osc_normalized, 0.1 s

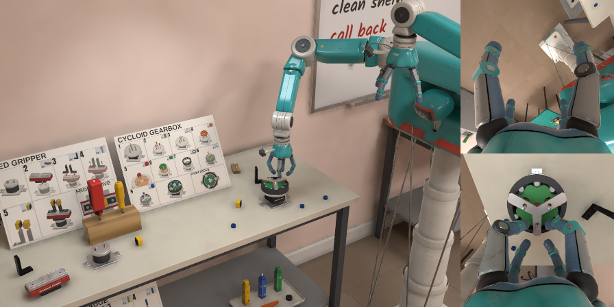R 412 -416 120, -1 0 -100, -72 -69 0, 38, tips 0 -26 123, 25 0 123, 0 25 123, -25 0 123. L 409 92 607, 0 0 -100, 0 -100 0, 126, tips 0 73 123, 73 0 123, 0 -73 123, -73 0 123. Base. Camera 1551 1070 1151, -47 -76 -45, -85 53 -1

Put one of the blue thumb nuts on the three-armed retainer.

[-0.008, 0.017, 0.055, -0.010, -0.009, 0.042, 0.75, 0.000, 0.056, -0.025, -0.087, 0.000, -0.037, 0.000, -0.087, -0.038, 0.081, 0.000, -0.038, 0.000, 0.000, 0.000, 0.000, 0.000, 0.000, -1.00, 0.000, 0.000, 0.000, 0.000, 0.000, 0.000, 0.000, 0.000, 0.000, 0.000, 0.000, 0.000, 0.000, 0.000, 0.000]
